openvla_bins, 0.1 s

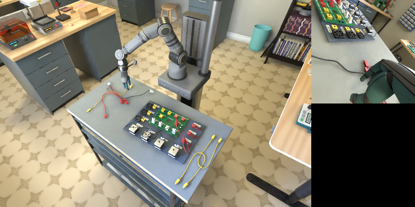R -182 -116 1272, 19 58 79, -14 82 -56, 20, tips 13 17 104, 13 62 105, 6 36 62. Base. Camera 1758, -5 -68 -73

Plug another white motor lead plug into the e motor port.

130 128 128 127 129 126 62 128 128 128 128 128 128 128 128 128 128 128 128
